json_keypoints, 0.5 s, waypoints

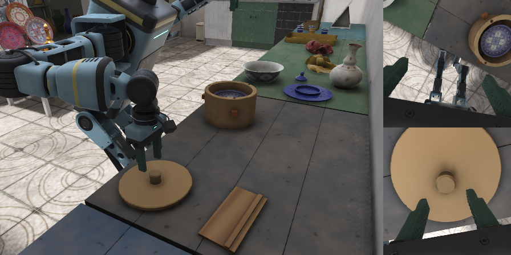R 307 -536 81, 0 0 -100, -27 -96 1, 56. L 442 130 402, 0 0 -100, 0 -100 0, 110. Base. Camera 564 -1104 514, -21 85 -48, 97 23 -1
{"right": {"points": [307.8, -535.1, 200.5, 317.6, -499.2, 80.3, 297.0, -572.2, 80.7]}, "left": {"points": [442.5, 130.2, 522.3, 442.4, 64.7, 402.6, 442.4, 194.7, 402.0]}, "base": [0.0, 0.0, 0.000]}

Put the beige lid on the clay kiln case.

{"right": {"points": [319.4, -538.7, 176.2, 329.4, -502.3, 56.2, 308.2, -575.2, 56.3]}, "left": {"points": [442.5, 129.6, 522.5, 442.6, 64.6, 402.5, 442.6, 194.6, 402.5]}, "base": [-0.1, 0.0, 0.000]}
